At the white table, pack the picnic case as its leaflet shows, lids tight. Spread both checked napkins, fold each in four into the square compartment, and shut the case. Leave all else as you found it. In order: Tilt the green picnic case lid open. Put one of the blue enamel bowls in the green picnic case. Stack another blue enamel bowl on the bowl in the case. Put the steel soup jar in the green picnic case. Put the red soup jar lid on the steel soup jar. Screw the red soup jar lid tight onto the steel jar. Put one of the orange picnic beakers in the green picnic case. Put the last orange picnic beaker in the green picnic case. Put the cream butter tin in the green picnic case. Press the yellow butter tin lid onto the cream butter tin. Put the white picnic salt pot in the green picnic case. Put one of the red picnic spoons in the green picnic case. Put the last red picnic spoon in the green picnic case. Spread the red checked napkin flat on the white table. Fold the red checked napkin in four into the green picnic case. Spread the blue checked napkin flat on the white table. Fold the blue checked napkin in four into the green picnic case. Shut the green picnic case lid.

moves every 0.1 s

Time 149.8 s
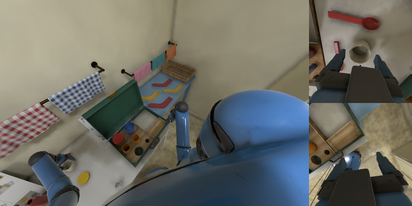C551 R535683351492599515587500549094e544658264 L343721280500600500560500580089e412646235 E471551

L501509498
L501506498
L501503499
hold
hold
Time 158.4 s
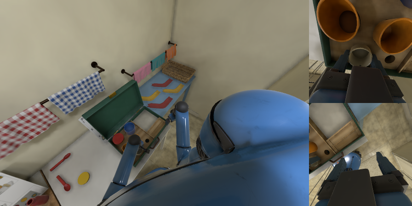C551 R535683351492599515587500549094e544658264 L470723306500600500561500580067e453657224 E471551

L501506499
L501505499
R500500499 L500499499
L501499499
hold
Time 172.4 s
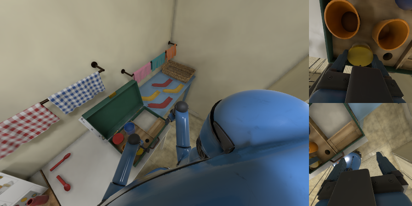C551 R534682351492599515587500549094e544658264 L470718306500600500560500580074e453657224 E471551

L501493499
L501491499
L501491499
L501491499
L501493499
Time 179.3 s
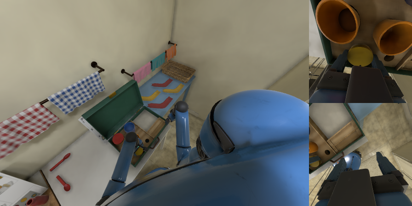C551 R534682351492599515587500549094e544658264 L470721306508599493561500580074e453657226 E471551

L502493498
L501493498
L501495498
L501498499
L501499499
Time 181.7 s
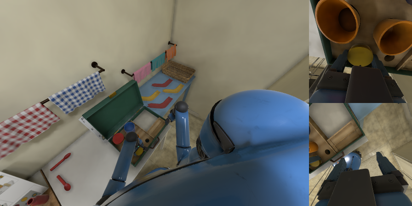C551 R534682351492599515587500549094e544658265 L470721307508599493561500580074e453657228 E471551

L501504499
L501502499
L501501499
hold
hold
hold
L501502498500500500511
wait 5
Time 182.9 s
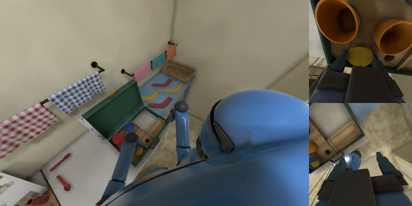C551 R534682351492599515587500549094e544658264 L470721306508599494561500580074e453657226 E471551

hold
hold
hold
L501500499
hold
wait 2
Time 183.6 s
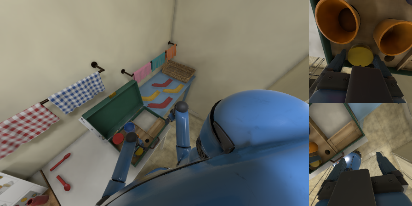C551 R534682351492599515587500549094e544658264 L470721306508599493561500580085e453657226 E471551

L501498499
L501494499
L500487499
L500481497501500500500
L496478491501500501500
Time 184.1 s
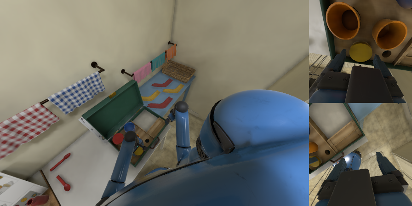C551 R534682351492599515587500549094e544658264 L469714305508599494561499580085e453657225 E471551

L491479483501500503495
L487486475502500503500
L484495469502500502491
L483500467501500502500
L483501467501500502496
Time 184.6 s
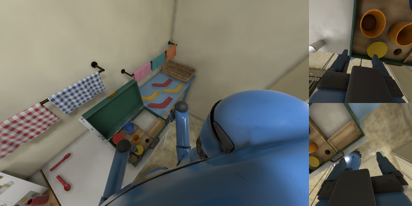C551 R534682351492599515587500549094e544658265 L460708291504600498560499580072e450658211 E471551

L484502467501500502500
L484502467501500502497
L484502467501500502500
L485502467501500502496
L485502466
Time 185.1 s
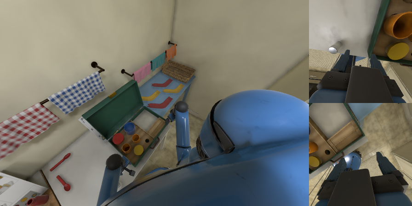C551 R534682351492599515587500549094e544658264 L451708273501600500561499580065e449655190 E471551

L485502466501500502497
L485502466
L486504467500500501497
L488506469
L490508472
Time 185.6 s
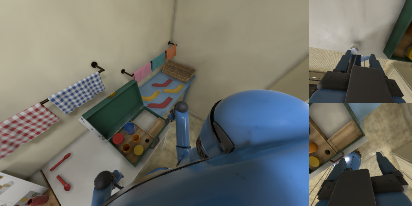C551 R534682351492599515587500549094e544658265 L442710256500600500561499580059e455649172 E471551

L493513481
L497516490
L499513496
L501508498
L502504499
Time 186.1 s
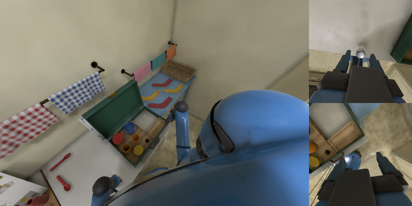C551 R534682351492599515587500549094e544658264 L440715252500600500561500580059e459647169 E471551

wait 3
L502502499
hold
L502502499
hold
hold
L502505499
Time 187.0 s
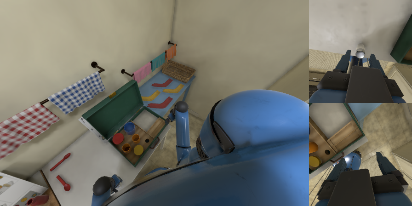C551 R534682351492599515587500549094e544658264 L440715252500600500561500580059e459647169 E471551

L502509499
L502513499
L502516499
L502515499
L502513499
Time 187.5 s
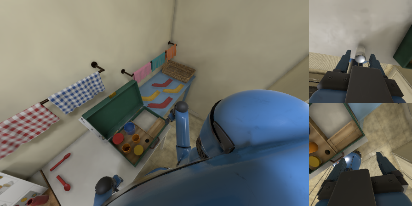C551 R534682351492599515587500549094e544658264 L440722252500600500561500580059e458647170 E471551

L502510499
L502506499
L502503499
hold
hold
L502501499500499500495
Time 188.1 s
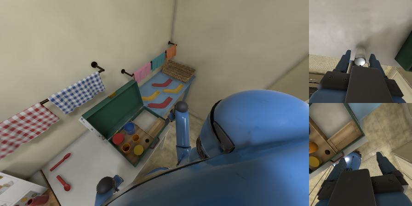C551 R534682351492599515587500549094e544658264 L440724252500600500561500580059e458648170 E471551

hold
L502501499500500500500
hold
hold
L502502499500500500495
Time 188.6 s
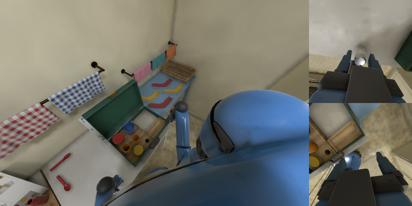C551 R534682351492599515587500549094e544658264 L440724252500600500560500580049e458648170 E471551

hold
L501501499500500500495
hold
L502501499500500500495
hold
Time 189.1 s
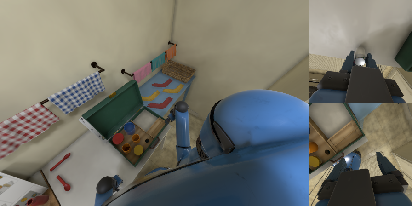C551 R534682351492599515587500549094e544658264 L440724252500600500560500580039e458648171 E471551

L502502499500500500495
hold
L502501499500500501495
hold
L502501498500500500495
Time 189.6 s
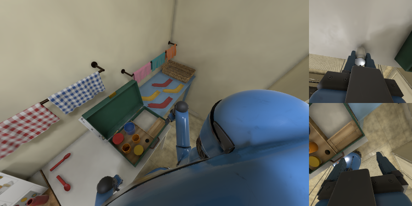C551 R534682351492599515587500549094e544658264 L441724252500600500560500580031e458648171 E471551

hold
hold
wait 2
L501498499
L501493499
L502485500
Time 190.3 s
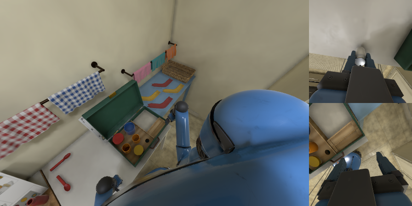C551 R534682351492599515587500549094e544658264 L440723252500600500560500580031e458648170 E471551

L503478502
L505473508
L508471515500501500500
L514475524
L518481531500500500500
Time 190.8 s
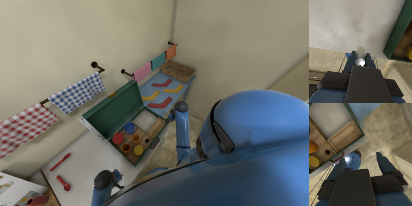C551 R534682351492599515587500549094e544658265 L442709258500600500561500579031e453650175 E471551

L521487535
L523492535
L523496535
L524499535
L525500535
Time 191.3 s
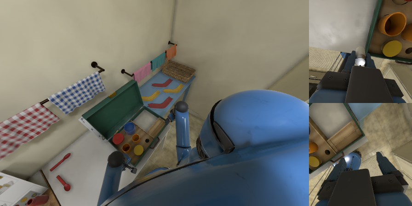C551 R534682351492599515587500549094e544658264 L454703277500600500561500580031e448657196 E471551

L525499535
L524499535
L524500535
L525500534
L525500534
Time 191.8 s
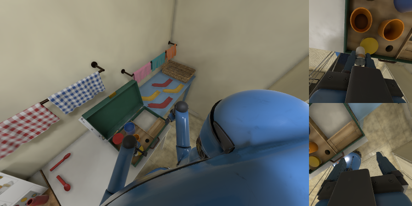C551 R534682351492599515587500549094e544658264 L468703300500600500561500580031e452658218 E471551

L524500534
L524501535
L524502535
L523504533
L520511528
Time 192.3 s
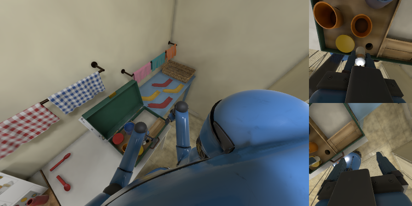C551 R534682351492599515587500549094e544658264 L481704320500600500561500580031e459653239 E471551

L516517521
L510520511
L505520503
L502515498
L500509497
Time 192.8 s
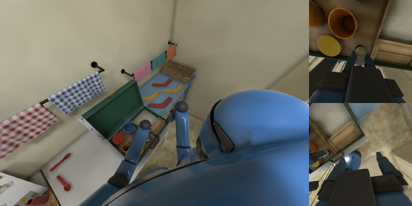C551 R534682351492599515587500549094e544658264 L486713327500600500561500580031e462650246 E471551

L500505498
hold
hold
hold
hold
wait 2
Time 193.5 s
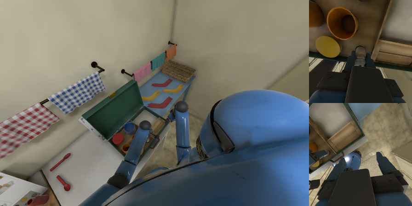C551 R534682351492599515587500549094e544658264 L485714327500600500561500580031e462650246 E471551

L500499497
hold
L500500498
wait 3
L501501499
L501502499
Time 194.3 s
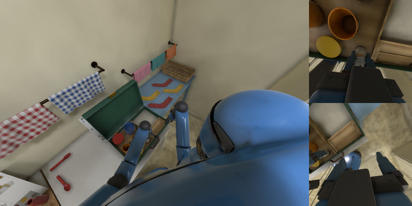C551 R534682351492599515587500549094e544658264 L485714326500600500561500580031e462650246 E471551

L501504499
L501505498
L501505498
L501506498
L501506498
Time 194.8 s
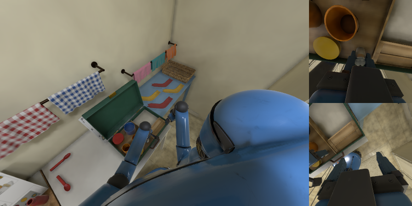C551 R534682351492599515587500549094e544658264 L485717326500600500561500580031e462650246 E471551

L501506498
L500506498
L500505499
L501505499
L501505498
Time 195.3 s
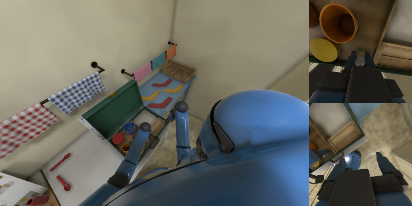C551 R534682351492599515587500549094e544658264 L485720326500600500561500580031e462650246 E471551

L501506498
L501506498
L501505498
L500505498
R500500498 L500499498
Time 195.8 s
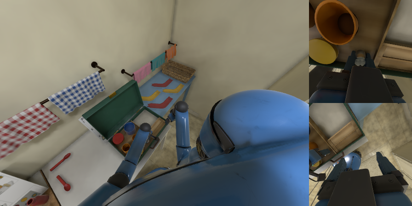C551 R534682351492599515587500549094e544658265 L485723327500600500561500580031e462650247 E471551

hold
L501500499
hold
hold
hold
L501500498500500500515
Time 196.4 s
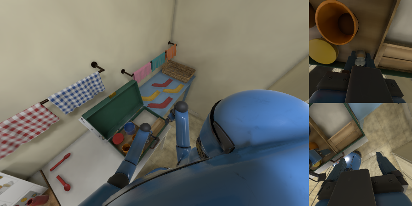C551 R534682351492599515587500549094e544658264 L485722326500600500561500580031e462650247 E471551

hold
hold
hold
hold
hold
L501496498
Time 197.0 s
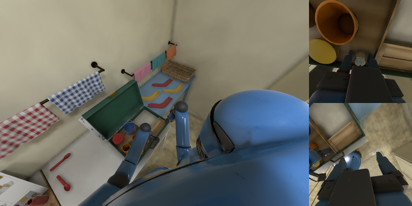C551 R534682351492599515587500549094e544658264 L485722326500600500561500580046e462650247 E471551

L500491498
L500484498
L499477497
L494472491
L486472483500500501500
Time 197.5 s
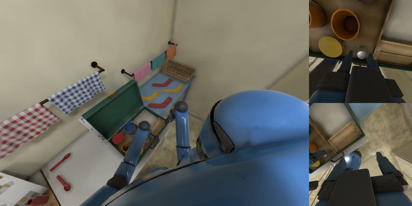C551 R534682351492599515587500549094e544658264 L484712325500600500560500580046e461651243 E471551

L477482475
L470493471500499501500
L467499469
L466501470501499502500
L466501471
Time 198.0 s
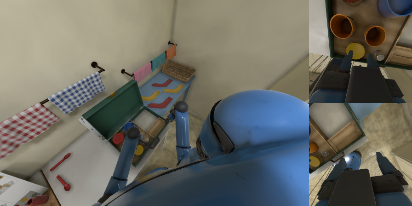C551 R534682351492599515587500549094e544658264 L467706310499600502559500580046e454656227 E471551

R502501499 L466501472
L465501472501499502500
L464501472501499502497
L464501474
L464501474500499502500
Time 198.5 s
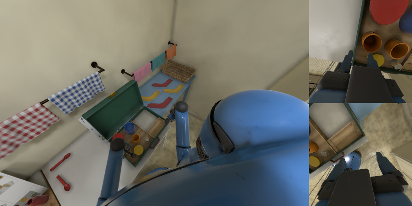C551 R534682351492599515587500549094e544658265 L447706296497600503559499581046e450658210 E471551

L464502475501499502500
L463502475501500502500
L463501475500499502500
L462501476
L461502478500499501500
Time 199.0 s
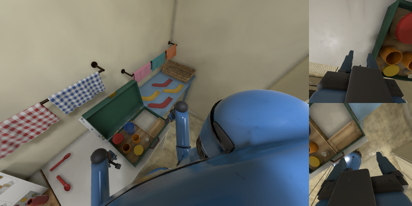C551 R534682351492599515587500549094e544658265 L426706282495600504557500582043e454657199 E471551

L461503478500499500500
L461504479499498500500
L460505480499498500500
L459505481499499500500
L459506482499499500500
